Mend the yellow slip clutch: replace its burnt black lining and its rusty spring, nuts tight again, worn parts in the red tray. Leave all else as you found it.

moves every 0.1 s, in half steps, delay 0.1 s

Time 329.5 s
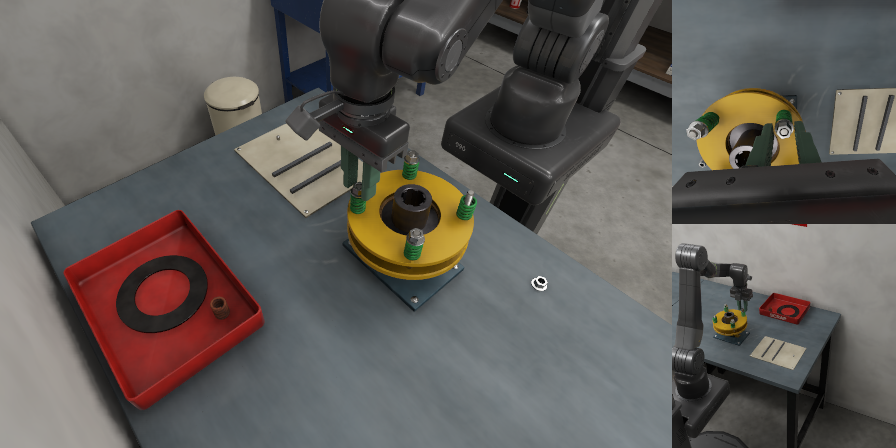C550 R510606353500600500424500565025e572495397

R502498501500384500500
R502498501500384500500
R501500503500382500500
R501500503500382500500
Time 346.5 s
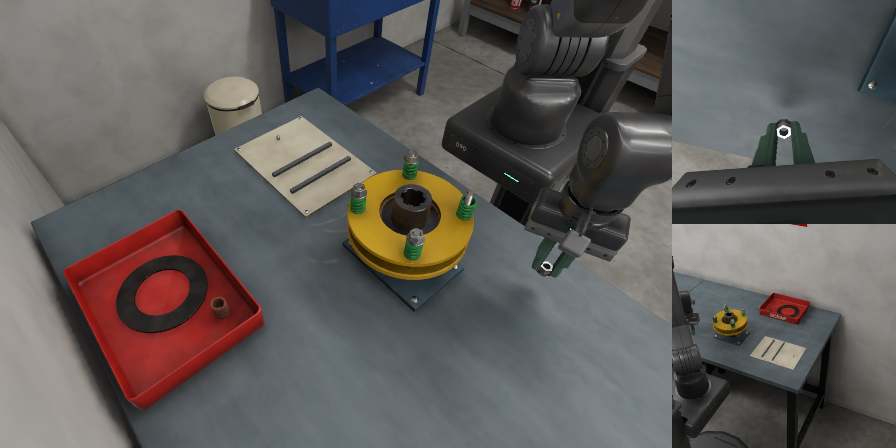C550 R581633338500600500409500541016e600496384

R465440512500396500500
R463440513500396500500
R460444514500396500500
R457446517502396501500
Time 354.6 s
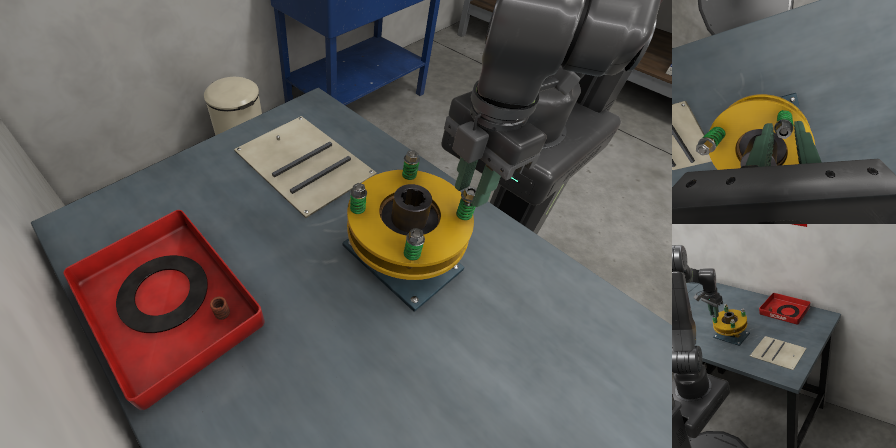C550 R549606349500600500556500417025e591488406

R499500502
R500500500500500500500
hold
R500500500500508500500
R500500500500548500500
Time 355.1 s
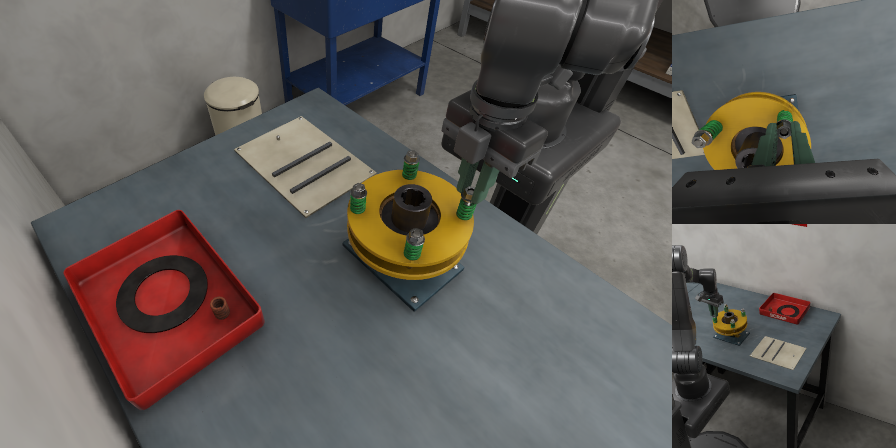C550 R549606350501600500559500419016e591488407

R500500500500592500500
R500500500500614500500
R499500502500616500500
R499500502502616501500
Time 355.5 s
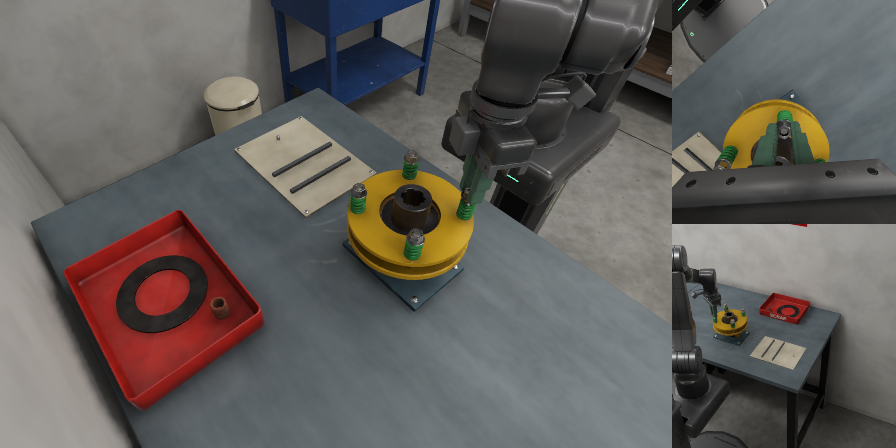C550 R549606349500600500507500400016e591488407

R499500502502616501500
R499500502500618500500
R499500502500618500500
R499500502500616500500
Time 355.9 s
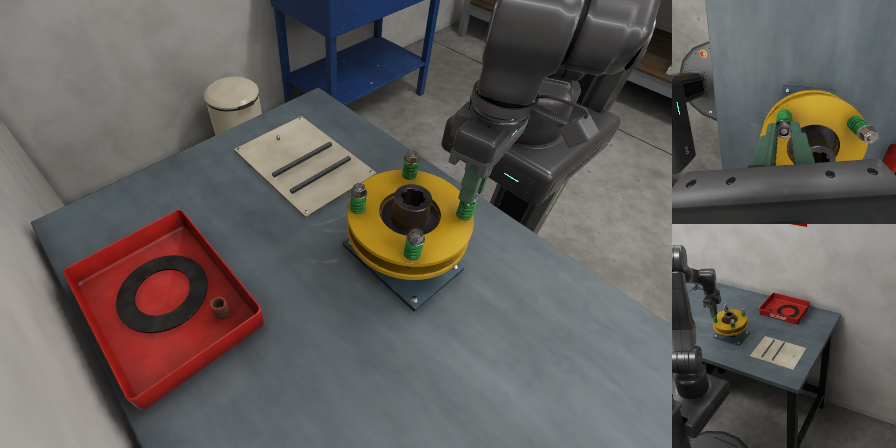C550 R549606349500600500428500431016e591488407

R499500502500616500500
R499500502500618500500
R501500503500618500500
R501500503500616500500
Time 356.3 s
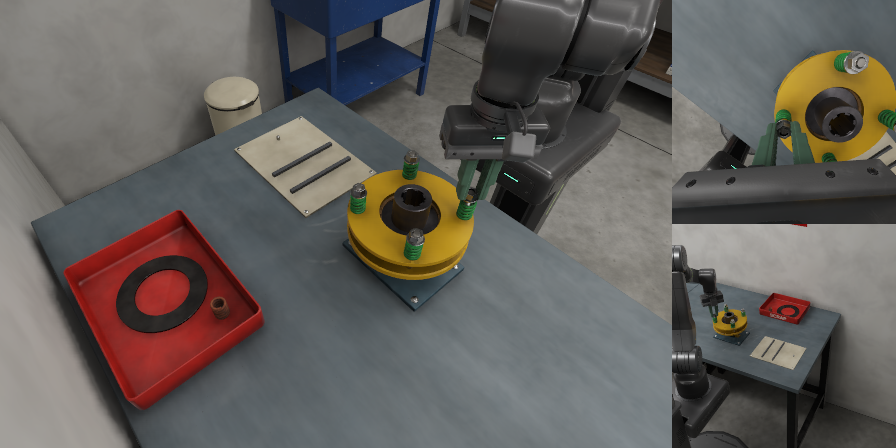C550 R549606349500600500401500511016e591488407

R501500503500616500500
R501500503500618500500
R501500503500618500500
R501500503500616500500
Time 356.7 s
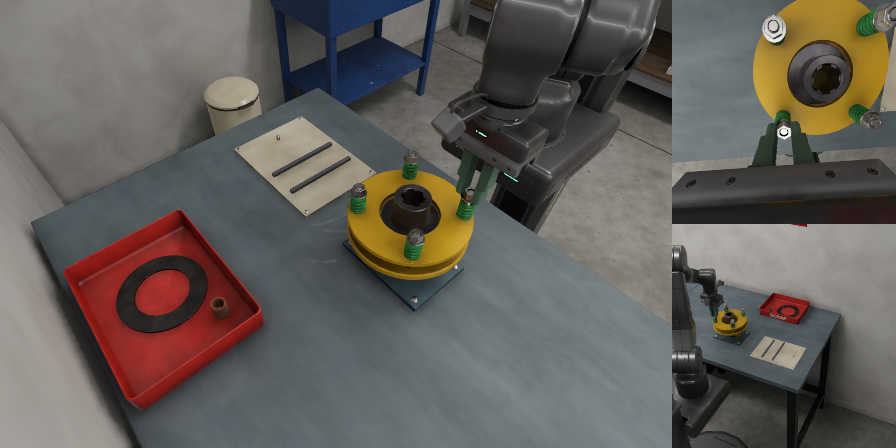C550 R549606349500600500454500589016e591488407

R501500503500616500500
R502500501500618500500
R502500501500618500500
R502500501500616500500
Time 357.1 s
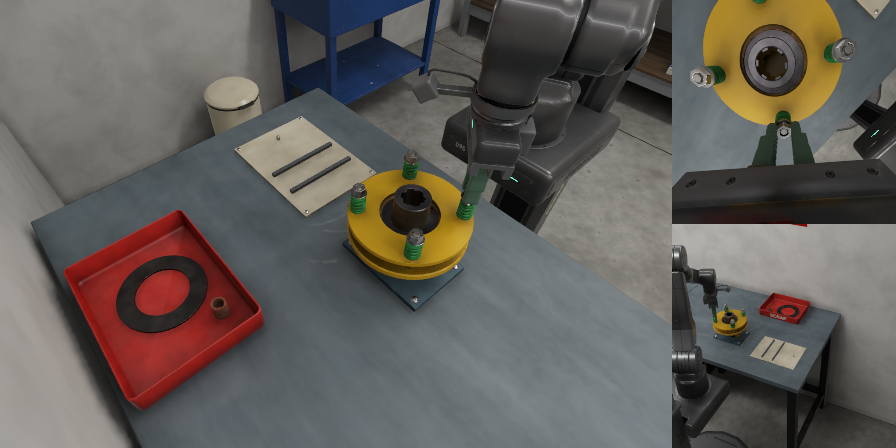C550 R549606349500600500528500596016e591488406

R502500501500616500500
R502500501500616500500
R500500500500610500510
R500500500500570500509
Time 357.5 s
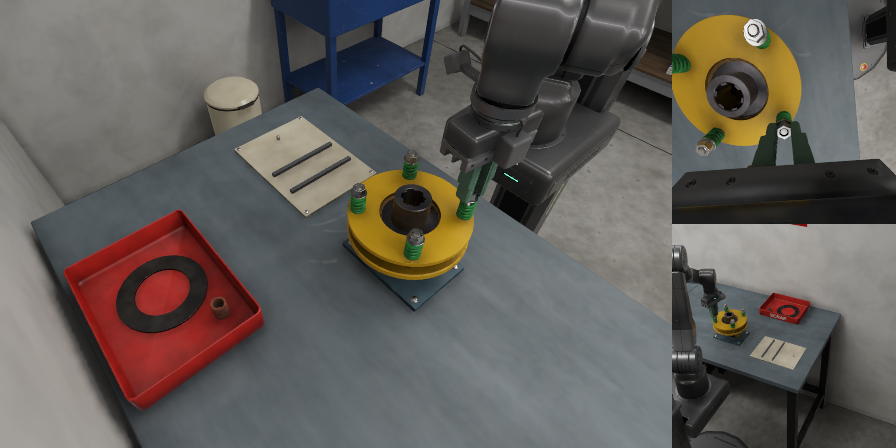C550 R549606350500600500591500541016e591488406

hold
hold
hold
R501498503500500500500
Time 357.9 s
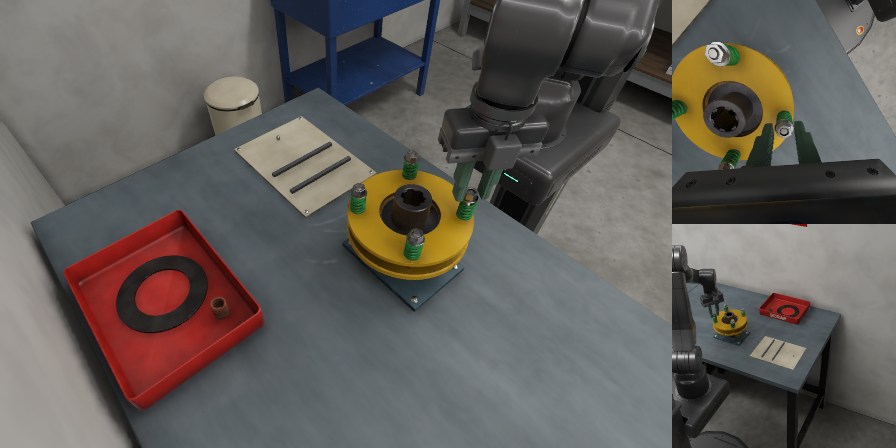C550 R549606349500600500599500511025e591488406

hold
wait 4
R499500502500452500500
R499500502500402500500
R502500501500384500500
